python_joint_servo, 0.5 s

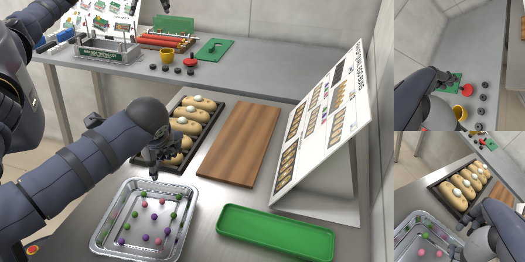R joints 129 92 -116 118 119 -73 -40, 384 -330 92, -2 1 -100, 40 92 0, 13, tips 15 26 124, 15 66 125, 6 43 74, -10 40 66, -21 39 59. L joints 105 60 -65 109 82 -99 46, 500 280 254, 0 0 -100, -100 0 0, 96, tips 15 12 123, 21 -106 124, 4 -106 125, -13 -107 122, -28 -104 102. Torso joints 634. Camera 291 -941 605, 24 79 -56, 96 -30 -1
right.servo_j([2.249, 1.603, -2.027, 2.068, 2.082, -1.279, -0.698])
right.gripper.move(0.013)
right.move_thumb(0.015, 0.026, 0.124)
right.move_index(0.015, 0.066, 0.125)
right.move_middle(0.006, 0.043, 0.074)
right.move_ring(-0.010, 0.040, 0.066)
right.move_little(-0.021, 0.039, 0.059)
left.servo_j([1.828, 1.052, -1.136, 1.910, 1.424, -1.722, 0.807])
left.gripper.move(0.096)
left.move_thumb(0.015, 0.012, 0.123)
left.move_index(0.021, -0.106, 0.124)
left.move_middle(0.004, -0.106, 0.125)
left.move_ring(-0.013, -0.107, 0.122)
left.move_little(-0.028, -0.104, 0.102)
torso.move(0.634)

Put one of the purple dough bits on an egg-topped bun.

right.servo_j([2.318, 1.729, -2.121, 1.968, 2.095, -1.448, -1.007])
right.move_thumb(0.015, 0.027, 0.125)
right.move_index(0.015, 0.067, 0.126)
right.move_little(-0.021, 0.040, 0.059)
left.servo_j([1.827, 1.054, -1.136, 1.911, 1.423, -1.721, 0.806])
